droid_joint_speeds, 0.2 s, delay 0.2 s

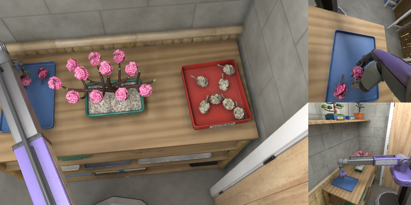R joints -6 88 285 5 -95 -122, 788 61 842, 25 -42 -87, -57 67 -48, 41, tips 16 16 122, 24 72 123, 7 72 123, -8 29 64, -17 31 56. Torso joints 601. Base. Camera 9 -212 2053, 36 -15 -92, -39 -92 0

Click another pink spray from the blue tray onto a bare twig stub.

[0.10, -0.16, -0.012, 0.11, -0.36, -1.07, 0.72, 0.000, 0.000, 0.000, 0.000, 0.000, 0.000, 0.000, 0.000, 0.000, 0.000, 0.000, 0.000, 0.000, 0.000, 0.000, 0.000, 0.000, 0.000, 0.00]
